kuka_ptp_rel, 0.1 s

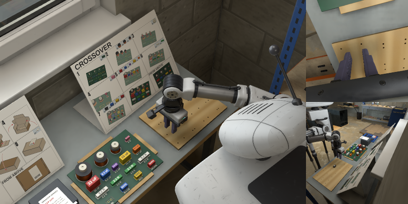R joints 80 91 -80 127 97 -97 -49, 602 -107 835, 0 0 -100, 99 13 0, 24. Torso joints 518. Base. Camera -130 546 2180, 50 -39 -77, -61 -79 0

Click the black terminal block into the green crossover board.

PTP_REL {A1 1.16, A2 -0.25, A3 -0.43, A4 -2.14, A5 -0.72, A6 0.02, A7 -3.38}
SET_torso({t1 1.7})
